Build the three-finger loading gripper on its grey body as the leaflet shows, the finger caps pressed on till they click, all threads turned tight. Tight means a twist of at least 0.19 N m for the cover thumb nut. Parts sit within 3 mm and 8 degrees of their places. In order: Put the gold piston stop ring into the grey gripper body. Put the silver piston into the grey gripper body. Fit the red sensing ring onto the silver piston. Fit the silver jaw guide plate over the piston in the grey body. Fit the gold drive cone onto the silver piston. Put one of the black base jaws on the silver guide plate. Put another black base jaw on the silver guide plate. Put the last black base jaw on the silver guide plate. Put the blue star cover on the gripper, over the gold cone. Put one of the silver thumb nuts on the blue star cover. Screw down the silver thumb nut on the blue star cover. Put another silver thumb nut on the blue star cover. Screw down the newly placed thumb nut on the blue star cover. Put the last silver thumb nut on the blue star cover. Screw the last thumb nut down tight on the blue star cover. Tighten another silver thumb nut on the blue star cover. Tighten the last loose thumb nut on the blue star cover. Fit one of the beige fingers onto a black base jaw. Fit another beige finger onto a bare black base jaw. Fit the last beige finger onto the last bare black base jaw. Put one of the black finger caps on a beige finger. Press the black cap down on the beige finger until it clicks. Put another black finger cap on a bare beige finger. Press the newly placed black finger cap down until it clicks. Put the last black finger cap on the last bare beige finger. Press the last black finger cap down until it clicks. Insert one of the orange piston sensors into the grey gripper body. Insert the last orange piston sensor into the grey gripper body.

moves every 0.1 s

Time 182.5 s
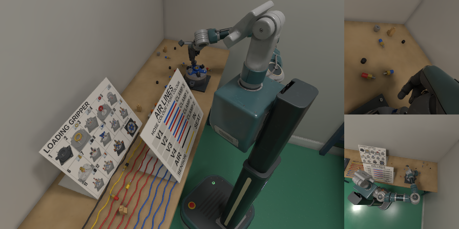C547 R528693543501600500482501598012t515527625i515565626m506543574r490540566l479539560e615626513

R514499485t501502500
R521499500t499500500
R523500503t498499500
R526501500i499496499
R516500509i499491498
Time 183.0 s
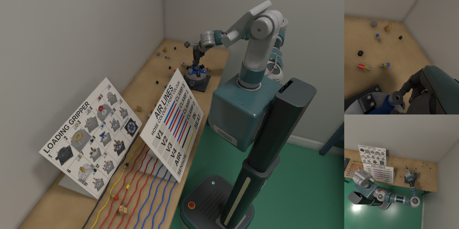C547 R538693540500600500482500598013t516529624i515570626m506543574r490540566l479539560e625629509

R500499520i500493498e497496501
R486500512i500499500
R480499497
R477499494t501500500
R475499496
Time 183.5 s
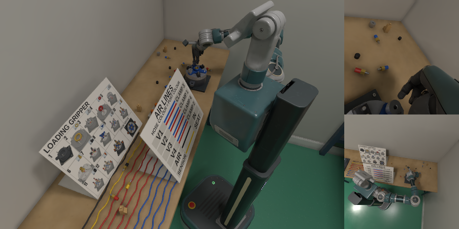C547 R534693545501600499482501598015t506524624i515566626m506543574r490540566l479539560e619627511

R484498487
R497499477t511510500
R513499485t503504500
R521499501t500501500
R524499503t498499500
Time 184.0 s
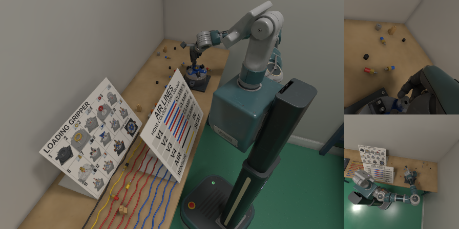C547 R531693539500600500482500598010t517529625i516567626m506543574r490540566l479539560e620627511

R527501500
R520502511i497493498e514501495
R502499521i499490498
R485499512i500498500
R478501496
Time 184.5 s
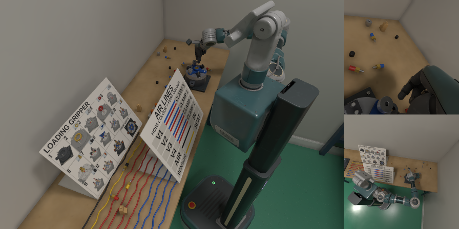C547 R537693546500600500482500598010t514528625i515564625m506543574r490540566l479539560e623628510

R477499494i500501500
R476498499t507502500
R482498501t510506500
R491499502t511511499
Rt504506499
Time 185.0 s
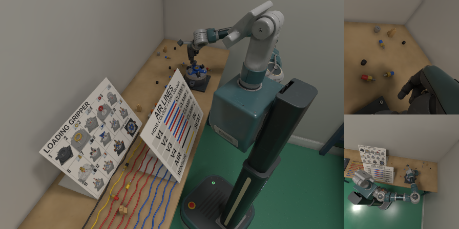C547 R528694545501600500482500598011t516528625i515565625m506543574r490540566l479539560e614626513

R502498498t500501500
Rt498499500
hold
R500495499t499499500
R500488499
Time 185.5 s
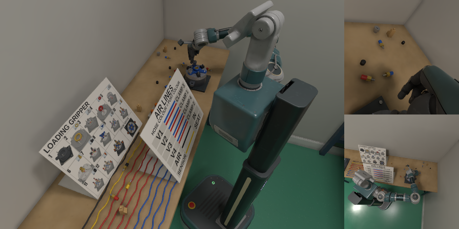C547 R528693545500600500482500598010t516529624i515565625m506543574r490540566l479539560e615626513

R500482499t500494500i500506500
R500481498t500491500i500509500
R500481498e503492498
R500481498
R500481499
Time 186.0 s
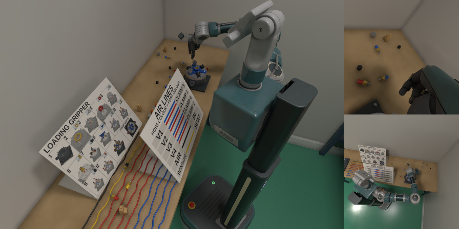C547 R528684545500600500482500598022t515521624i515573625m506543574r490540566l479539560e616623512

R500481499
R500485499
R500493498
hold
hold
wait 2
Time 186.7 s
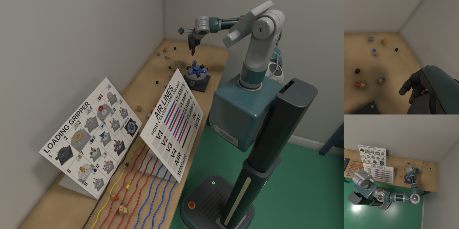C547 R528677545500600500482500598023t515520624i515574625m506543574r490540566l479539560e616621511

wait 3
R499499498
R498499498500499500500
R495498497501498500500
R492498496501496500500e497505502
R489497495501495499500e494510504
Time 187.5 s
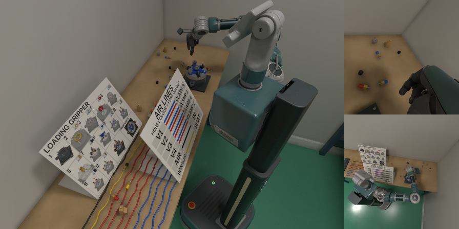C547 R526677544500600501478500598023t515520624i515574625m506543574r490540566l479539560e615622512

R487497495502494499500e493511504
R484497494502493499500e490515505
R483496493502492499500e491518505
R483496493502492500500e492518504
R483496494502492500500e491520504
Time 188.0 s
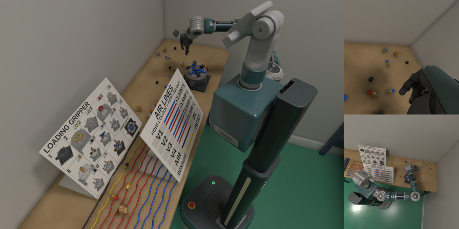C547 R518675542502600504466497594023t515520624i515574625m506543574r490540566l479539560e610630514

R484496494502492500500e490525504
R487498495502492500500
R490499497501493501500
R493498499500494501500
R496500501500496501500
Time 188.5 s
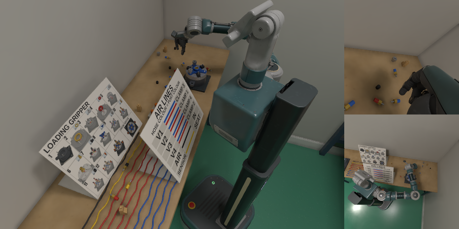C547 R511674541500600506453495588023t515520624i515574625m506543574r490540566l479539560e607636515

R500502503500497501500
R504504505499498500500
R508505507
R511507508499500501500
R513507508498501501500
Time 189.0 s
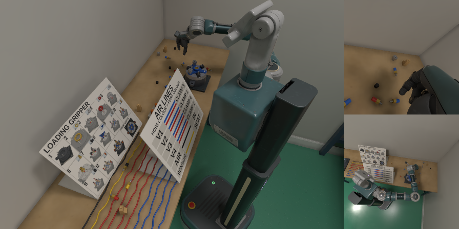C547 R514677545499600504451496587023t515520624i515574625m506543574r490540566l479539560e610637515

R514508508498501500500
R514508507499501499500
R513507506499502499500
R512506505499502500500
R509505503499501500500
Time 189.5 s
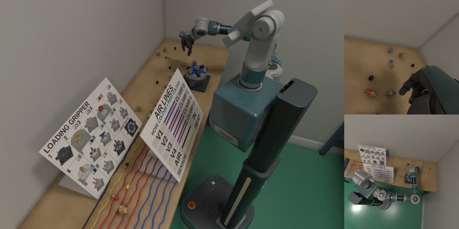C547 R522682549500600501453499588023t515520624i515574625m506543574r490540566l479539560e616639513

R506503501
Re495538499
hold
Re493537500
Re493537500
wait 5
Re493537499
R499499498
hold
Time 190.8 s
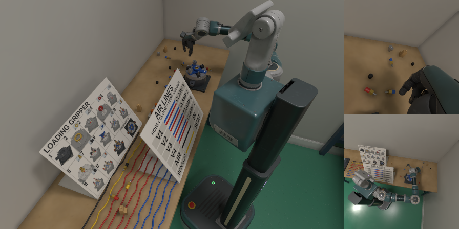C547 R522682549500600500453500589023t515520624i515574625m506543574r490540566l479539560e617639513

hold
hold
B500499501
B501495505
B503488511
B505480518
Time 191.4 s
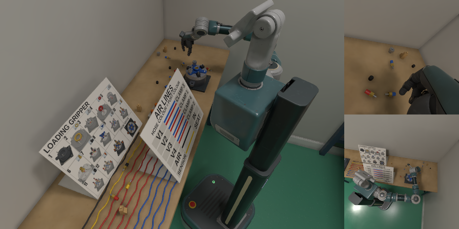C547 R521682550500600501452499588023t515520624i515574625m506543574r490540566l479539560e616639516

B506472524
B508466530
B509462535
B511458539
B512455542
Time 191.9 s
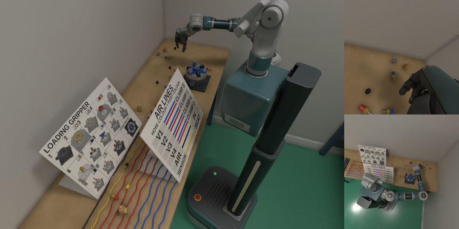C547 R512682561500600500441500581023t515520624i515574625m506543574r490540566l479539560e611639536

B512452544
B512451544
B512451544
B512452544
B512454543
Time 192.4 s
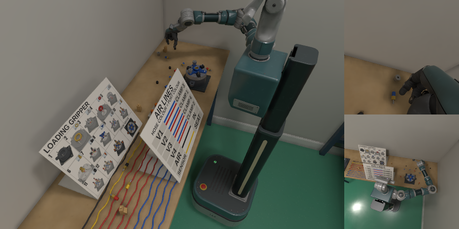C547 R498682572500600500428500570023t515520624i515574625m506543574r490540566l479539560e600639564

B511458539
B510462535
B508467530
B506472525
B505479519
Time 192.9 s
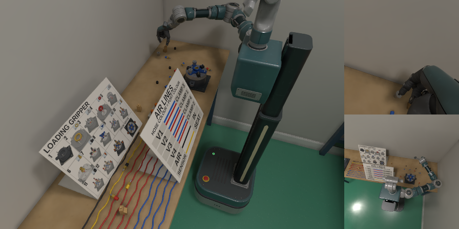C547 R487683578500600500421500561023t515520624i515574625m506543574r490540566l479539560e588639584

B503486513
B501494506
hold
hold
hold
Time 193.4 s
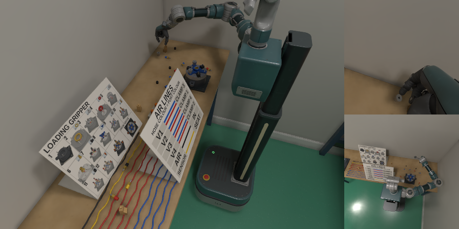C547 R485682578500600501420500559023t515520624i515574625m506543574r490540566l479539560e586639587

hold
hold
hold
hold
R496504505500494500500
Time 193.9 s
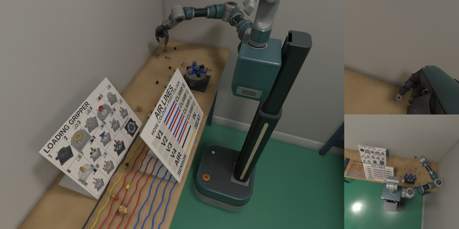C547 R485683579500600500419500558023t515520624i515574625m506543574r490540566l479539560e586639587

R491511514500487500500
R490522525500480500500
R491531533500476500500
R492536537500474500500
R492537535501475501500
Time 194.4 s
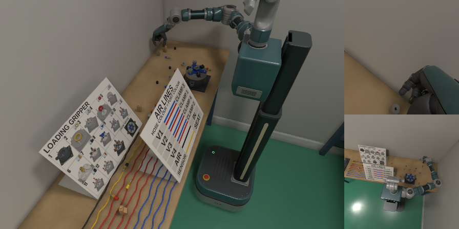C547 R479698595501600500402501522023t515520624i515574625m506543574r490540566l479539560e586644587

R494534526501482501500
R497528516501489501500
R499515506
R500504501500498501500
R501499498
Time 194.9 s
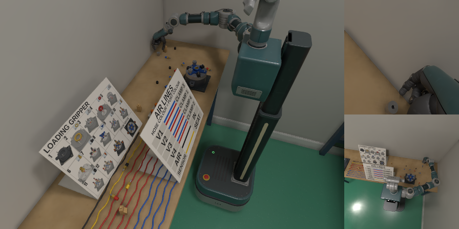C547 R477708602500600500400500507023t515520624i515574625m506543574r490540566l479539560e583649586

hold
R500501499
R498509502
R497517503500501499500
R498519502
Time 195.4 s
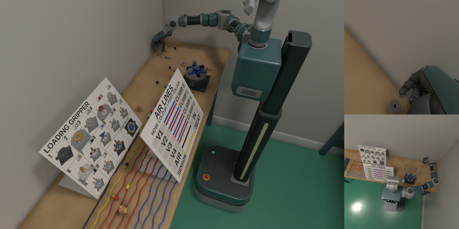C547 R477713603501600500400501507023t515520624i515574625m506543574r490540566l479539560e581650586

R500516500t500504500i500498500e495504498
R501510499t500506500i500496500
R500505498
R500503498t499505500i499496500
Rt499504500i499496500
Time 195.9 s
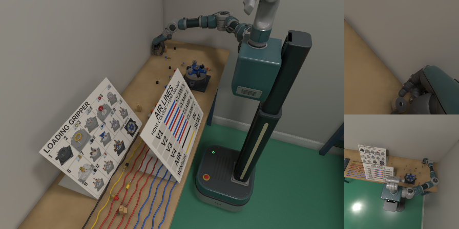C547 R476717603501600500400501507015t515527624i515570625m506543574r490540566l479539560e579652585

R501500499t500504500i500496500
Rt500504500i500495500
Rt500504500i500495500
Rt500499500i500499500
Rt500504499i500496499m500500499l500500499
Rt501509497i501492497m500500497r500501498l500500497
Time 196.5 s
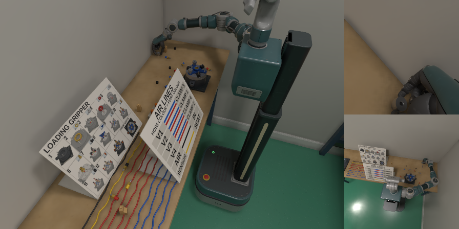C547 R476718603501600500400501507010t515529624i515566625m506543574r490540565l479539559e579652585

R501499499t501511497i501490497r500500497
Rt501511497i501490497m500500497l501500497
R502498499m500500497r500500497l501501497
Rm500500497r500500497
Rm500500497l500500498
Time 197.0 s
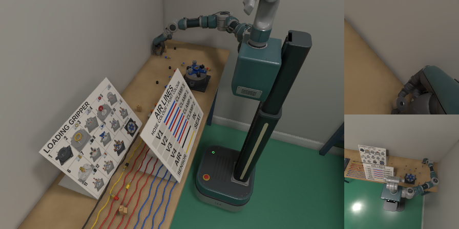C547 R477718603501600500400501507009t515530624i515566625m506543569r491540561l479540555e580652585

R500499498i502490498m500500497r500500497l500500498
R500495498
R500489498m500500497r499501497l500501498
R502477497500498500500
R506464493500495500500
